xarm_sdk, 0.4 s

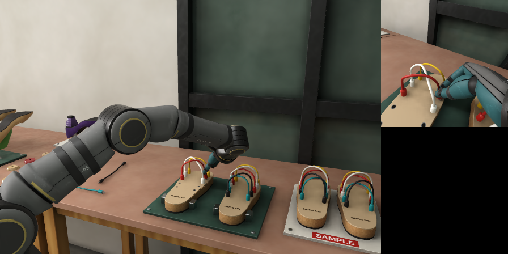R 624 -158 71, 2 56 -83, 100 3 4, 0, tips 14 34 106, 14 44 106, 6 36 59. Base. Camera -234 -469 454, 89 38 -26, 39 -92 -1
arm.set_servo_cartesian([623.7, -158.1, 71.3, 177.6, -33.9, 92.8])
arm.set_gripper_position(0)
arm.move_thumb(13.5, 33.6, 105.9)
arm.move_index(14.3, 44.3, 105.9)
arm.move_middle(5.7, 36.5, 58.9)
base.move(0.0, 0.0, 0.0)

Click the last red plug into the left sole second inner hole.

arm.set_servo_cartesian([625.4, -161.0, 63.5, 177.5, -33.9, 92.8])
arm.move_thumb(13.9, 46.2, 101.9)
arm.move_index(15.7, 34.2, 102.4)
arm.move_middle(5.7, 36.5, 57.3)
base.move(-0.2, -0.1, 0.0)
